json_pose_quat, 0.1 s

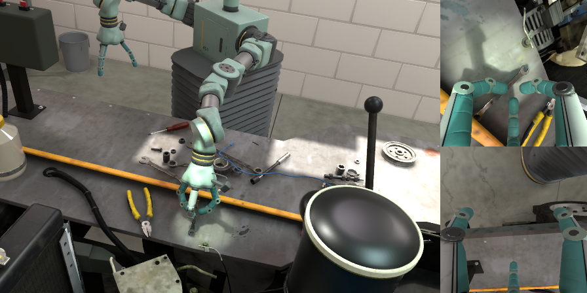R 507 -107 120, 0 0 -100, 0 100 0, 142, tips 0 -82 147, 71 41 147, -71 41 147. L 663 598 6, 30 21 -93, 74 56 37, 23, tips 0 19 132, 17 -10 132, -16 -10 132. Camera 1146 1161 796, -56 -57 -60, -75 65 9
{"right": {"position": [0.507, -0.107, 0.120], "rotation": [0.001, -0.001, -1.000, 0.001], "gripper": 0.142, "thumb": [0.000, -0.082, 0.147], "index": [0.071, 0.041, 0.147], "middle": [-0.071, 0.041, 0.147]}, "left": {"position": [0.663, 0.598, 0.006], "rotation": [0.088, 0.441, 0.878, 0.166], "gripper": 0.023, "thumb": [0.000, 0.019, 0.132], "index": [0.017, -0.010, 0.132], "middle": [-0.016, -0.010, 0.132]}}

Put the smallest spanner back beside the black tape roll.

{"left": {"position": [0.662, 0.598, 0.007], "index": [0.017, -0.011, 0.132]}}
